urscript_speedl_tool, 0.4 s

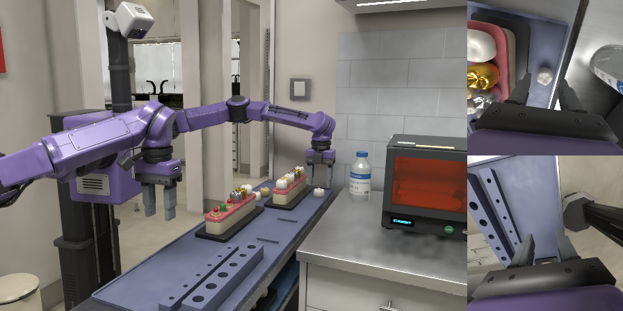R -170 307 832, 0 100 0, -89 0 45, 45. L 305 385 1329, 0 100 0, 89 0 -46, 55. Base. Camera 445, 0 21 98, 100 1 0

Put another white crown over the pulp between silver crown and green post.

speedl(in_tool([0.000, 0.000, 0.000, 0.00, 0.00, 0.00]), a=5) # right
rq_move(133) # right
speedl(in_tool([-0.002, -0.001, 0.033, 0.00, 0.00, 0.57]), a=5) # left
rq_move(106) # left
set_base([0.000, 0.000, 0.000])
